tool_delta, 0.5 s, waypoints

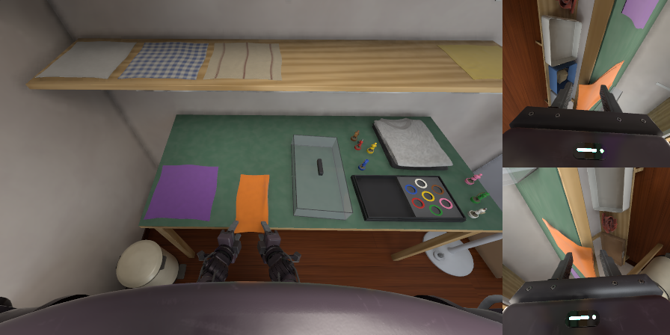R 47 819 267, -24 53 81, -14 81 -57, 52. L -60 819 269, 26 53 81, -13 -81 58, 53. Base. Head 0 54. Camera 822, 0 81 58, 100 0 0

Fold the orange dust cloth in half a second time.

R497498493500500500448 L498502494500500500447 B500500500 E501500
